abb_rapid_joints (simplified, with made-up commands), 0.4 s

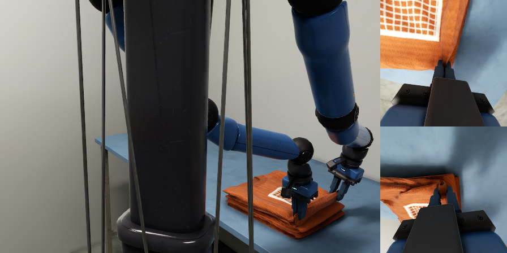R joints 17 33 38 15 -69 8, 604 -322 873, 12 21 -97, -48 -84 -24, 19. L joints -55 29 46 -9 -65 28, 417 -213 873, 22 -6 -97, -50 -87 -6, 7. Torso joints 844. Base. Camera -709 -252 1435, 91 32 -26, 34 -94 1
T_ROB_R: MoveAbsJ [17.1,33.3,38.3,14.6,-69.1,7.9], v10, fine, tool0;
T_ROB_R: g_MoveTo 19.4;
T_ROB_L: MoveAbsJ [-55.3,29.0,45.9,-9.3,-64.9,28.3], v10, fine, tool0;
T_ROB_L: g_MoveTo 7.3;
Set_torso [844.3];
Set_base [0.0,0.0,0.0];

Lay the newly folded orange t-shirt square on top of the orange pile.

T_ROB_R: MoveAbsJ [16.6,33.3,39.5,10.0,-70.8,9.7], v50, fine, tool0;
T_ROB_R: g_MoveTo 35.2;
T_ROB_L: MoveAbsJ [-55.4,29.3,45.8,-6.7,-63.9,28.3], v40, fine, tool0;
T_ROB_L: g_MoveTo 34.3;
Set_base [-0.1,-0.2,0.0];
